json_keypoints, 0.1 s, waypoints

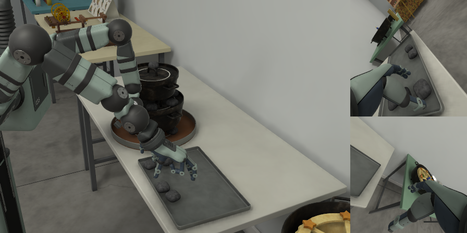R 571 -298 1024, 0 -1 -100, 100 0 0, 81, tips 12 -10 103, 20 88 105, 5 89 105, -9 34 56. L 461 140 803, 0 0 -100, -69 72 0, 68, tips 13 1 105, 20 -79 105, 5 -80 105, -8 -34 55. Base. Camera 594 -1208 1675, -2 89 -46, 100 2 0
{"right": {"points": [570.6, -297.7, 1144.2, 520.3, -298.5, 1024.2, 620.9, -298.3, 1024.3], "thumb": [12.5, -10.0, 103.4], "index": [19.8, 88.5, 104.5], "middle": [5.2, 89.2, 105.1], "ring": [-8.7, 34.0, 55.7]}, "left": {"points": [460.3, 139.7, 922.8, 430.0, 171.9, 802.9, 491.1, 108.2, 802.8], "thumb": [12.9, 1.4, 104.5], "index": [19.6, -79.2, 105.5], "middle": [5.0, -79.8, 105.4], "ring": [-8.3, -33.9, 55.5]}, "base": [0.0, 0.0, 0.000]}

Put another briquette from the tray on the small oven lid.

{"right": {"points": [571.1, -297.8, 1144.1, 520.6, -298.9, 1024.3, 620.8, -297.8, 1024.0], "thumb": [12.5, -10.3, 103.5], "index": [19.8, 89.6, 104.1], "middle": [5.1, 89.4, 105.0], "ring": [-8.6, 33.9, 55.0]}, "left": {"points": [459.8, 139.7, 902.7, 433.4, 168.2, 782.6, 487.7, 111.8, 782.8], "thumb": [12.9, -5.2, 104.5], "index": [19.6, -73.2, 105.5], "middle": [5.0, -73.2, 105.4], "ring": [-8.4, -33.9, 54.0]}, "base": [-0.1, -0.2, 0.000]}
